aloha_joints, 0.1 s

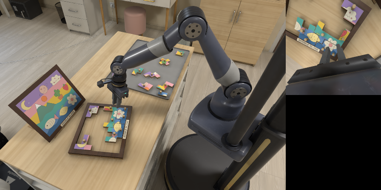R joints -40 46 75 10 51 130, 456 376 889, 2 20 -98, 100 -10 0, 23. Torso joints 476. Base. Camera -101 755 1645, 48 -49 -72, -72 -70 0
[-0.703, 0.796, 1.313, 0.176, 0.895, 2.272, 0.21, 0.476, 0.000, 0.000, 0.000]

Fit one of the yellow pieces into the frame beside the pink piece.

[-0.597, 0.733, 1.425, 0.183, 0.885, 2.104, 0.21, 0.476, 0.000, 0.000, 0.000]
